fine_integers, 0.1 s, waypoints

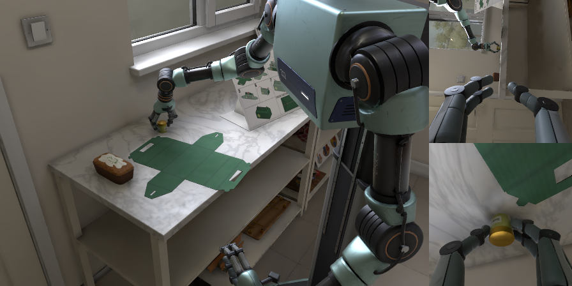R 415 -635 30, 11 -29 -95, 94 35 0, 33, tips 0 -25 146, 12 25 147, -12 25 147. L 290 78 0, 27 -96 0, 0 0 -100, 24, tips 0 21 146, 12 -20 147, -12 -20 147. Base. Camera 451 734 748, -16 -84 -51, -98 18 1
41502,-63478,3046,16433,23565,-2604,3312,0,-2519,14580,1151,2493,14674,-1151,2513,14678,29044,7820,-22,-2888,20777,-20769,2432,0,2148,14568,1151,-1993,14664,-1152,-1994,14664,0,0,0

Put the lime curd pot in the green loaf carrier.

41492,-63487,3044,16355,23610,-2528,1591,0,-1585,14308,1152,1744,14449,-1151,1760,14444,29033,7821,-13,-2940,20869,-20798,2389,0,2179,14615,1151,-2013,14699,-1152,-2014,14699,-24,-8,3
